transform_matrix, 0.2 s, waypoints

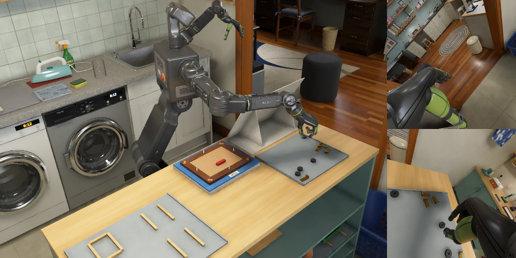R 432 -602 137, 0 0 -100, 93 -37 0, 9, tips 15 30 125, 16 63 125, 6 43 74, -10 40 66, -21 39 60. L 508 338 331, 0 0 -100, -100 0 0, 96, tips 15 12 123, 21 -106 124, 4 -106 125, -13 -107 122, -28 -104 102. Base. Camera -498 -1833 1061, 26 82 -50, 94 -34 -6
right matrix: 0.369 0.929 -0.002 0.432 0.929 -0.369 0.001 -0.602 0.000 -0.002 -1.000 0.137; gripper: 0.009; thumb: 0.015 0.030 0.125; index: 0.016 0.063 0.125; middle: 0.006 0.043 0.074; ring: -0.010 0.040 0.066; little: -0.021 0.039 0.060
left matrix: 0.001 -1.000 -0.002 0.508 -1.000 -0.001 -0.001 0.338 0.001 0.002 -1.000 0.331; gripper: 0.096; thumb: 0.015 0.012 0.123; index: 0.021 -0.106 0.124; middle: 0.004 -0.106 0.125; ring: -0.013 -0.107 0.122; little: -0.028 -0.104 0.102
base: 0.000 0.000 0.000

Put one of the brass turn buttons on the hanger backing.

right matrix: 0.278 0.960 -0.004 0.421 0.960 -0.278 0.001 -0.622 0.000 -0.004 -1.000 0.135; gripper: 0.008; index: 0.015 0.063 0.126; middle: 0.006 0.043 0.075
left matrix: 0.000 -1.000 -0.001 0.508 -1.000 0.000 0.000 0.338 0.000 0.001 -1.000 0.330
